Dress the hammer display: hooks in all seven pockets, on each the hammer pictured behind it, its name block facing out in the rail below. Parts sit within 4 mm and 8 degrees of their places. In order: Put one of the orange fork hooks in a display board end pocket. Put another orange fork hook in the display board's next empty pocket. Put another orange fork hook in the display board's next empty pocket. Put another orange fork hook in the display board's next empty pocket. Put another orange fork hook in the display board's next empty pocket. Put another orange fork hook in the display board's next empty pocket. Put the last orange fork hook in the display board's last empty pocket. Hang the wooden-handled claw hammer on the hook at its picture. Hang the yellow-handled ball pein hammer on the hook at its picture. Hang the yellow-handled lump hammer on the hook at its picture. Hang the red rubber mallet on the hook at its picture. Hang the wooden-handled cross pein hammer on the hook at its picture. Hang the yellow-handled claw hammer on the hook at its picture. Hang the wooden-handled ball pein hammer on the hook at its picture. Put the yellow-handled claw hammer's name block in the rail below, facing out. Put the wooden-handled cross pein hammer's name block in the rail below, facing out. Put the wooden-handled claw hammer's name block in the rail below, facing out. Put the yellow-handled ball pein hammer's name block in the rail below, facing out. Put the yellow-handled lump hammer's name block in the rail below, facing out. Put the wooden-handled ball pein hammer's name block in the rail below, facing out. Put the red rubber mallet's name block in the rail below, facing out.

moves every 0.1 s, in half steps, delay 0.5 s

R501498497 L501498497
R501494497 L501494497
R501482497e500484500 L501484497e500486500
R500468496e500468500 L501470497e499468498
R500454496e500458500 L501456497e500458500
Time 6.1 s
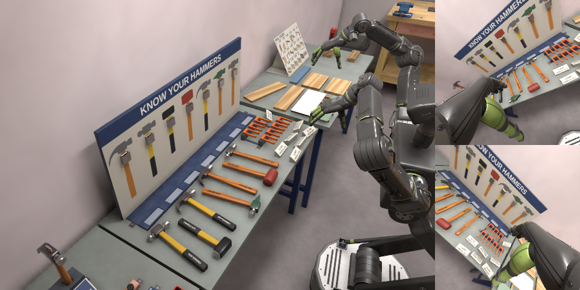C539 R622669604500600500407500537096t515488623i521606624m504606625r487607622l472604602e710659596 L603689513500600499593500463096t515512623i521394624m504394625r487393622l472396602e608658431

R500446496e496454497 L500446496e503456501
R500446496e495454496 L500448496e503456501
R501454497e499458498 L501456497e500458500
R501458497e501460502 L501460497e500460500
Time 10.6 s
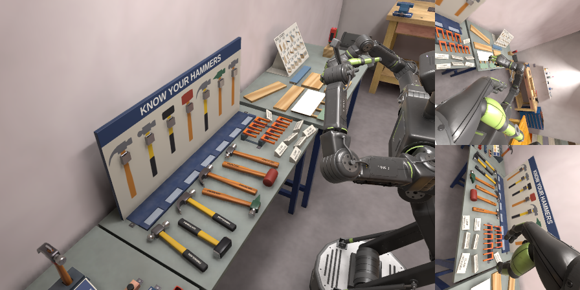C539 R637702619485593534409500459054t515512624i524581625m506581626r490540566l479539560e726704616 L627627525592477532518452414096t515512623i521394624m504394625r487393622l472396602e584672425

R569584511514466511500 L384486459515490434500
R566580511513470511500 L384500459512490437500
R561572509513472511500 L384512459511490438500
R546556506510478511500 L386522458510490441500
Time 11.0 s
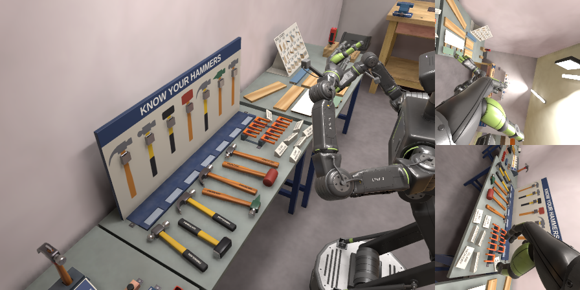C539 R648722622468586539421499438054t515512624i524581625m506581626r490540566l479539560e730734600 L606611519562427529499462407096t515512623i521394624m504394625r487393622l472396602e583686422

R529538503505486506500 L390532458508490442500
R514518502504494503500 L392544457508490442500
L398552456507490444500
L401562457507488444500
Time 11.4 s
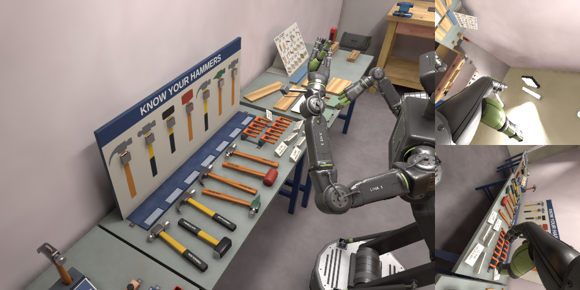C539 R661740624451579538438500421054t515512624i524581625m506581626r490540566l479539560e736746582 L579608510518405524491474404096t515512623i521394624m504394625r487393622l472396602e584697419

L407568456505488445500
L414576457504490446500
L422582455504490446500e518522475
L430588457504490446500e518520477
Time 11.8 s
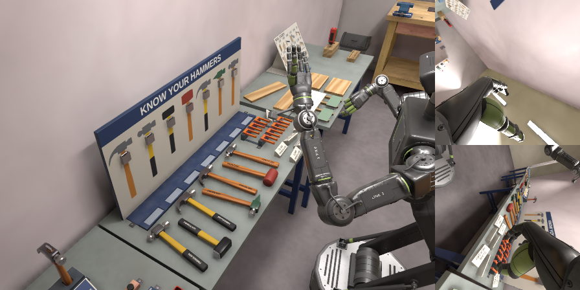C539 R666747625444574536446500416054t515512624i524581625m506581626r490540566l479539560e737748578 L553616502474405518490484402096t515512623i521394624m504394625r487393622l472396602e587705414

L438596458502490447500
L445600459500490448500
L455606460498492449500
L466610461496494448500
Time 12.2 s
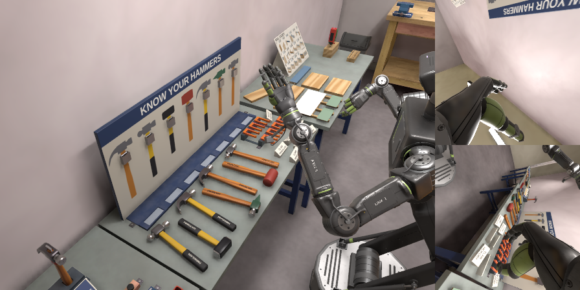C539 R666747625444575537446501416054t515512624i524581625m506581626r490540566l479539560e737748578 L531633493437423512493491401096t515512623i521394624m504394625r487393622l472396602e591710408

L477614465495496446500
L489614465493498447500
L497618468492498446500
L508616469490500446500
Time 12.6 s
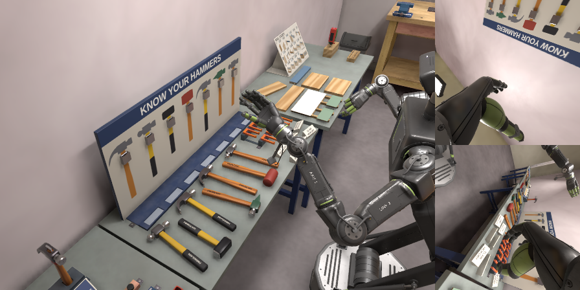C539 R666747625444575537446501416054t515512624i524581625m506581626r490540566l479539560e737748578 L516655484412454505497493400096t515512623i521394624m504394625r487393622l472396602e595711401

L520614469490502446500
L533612472490506446500
L544610472490508446500
L558606472490510446500
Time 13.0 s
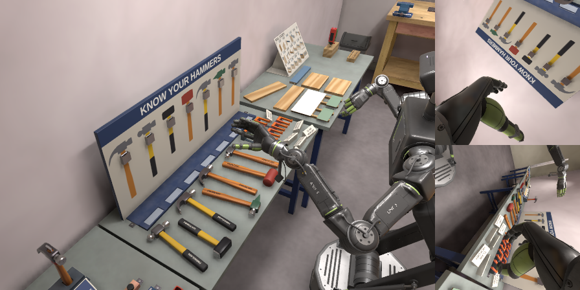C539 R666747625444575537445501416054t515512624i524581625m506581626r490540566l479539560e737748578 L511683476400492504497489401096t515512623i521394624m504394625r487393622l472396602e600707392

L569600473491512444500
L579590475491516444500
L588582474491520444500
L596570473492522446500
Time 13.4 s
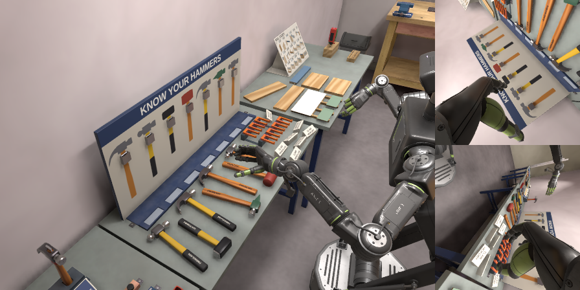C539 R666747625444575537445501416054t515512624i524581625m506581626r490540566l479539560e737748578 L517710470405532506489484402096t515512623i521394624m504394625r487393622l472396602e605702386

L599560473495524446500
L594542476496522453500
R500500500 L584528479497520459500
L561518484498516470500
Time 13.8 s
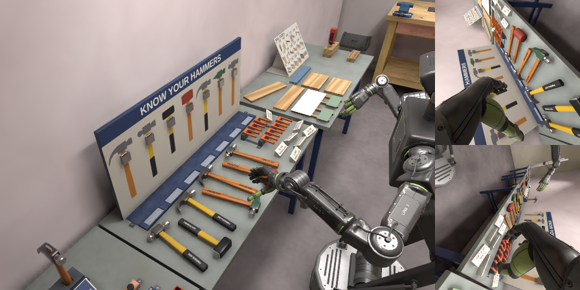C539 R666747625444575537445501416054t515512624i524581625m506581626r490540566l479539560e737748578 L533732464427567510472485405096t515512623i521394624m504394625r487393622l472396602e610701381

L542512490499512480500
L520504494499506489500
hold
hold
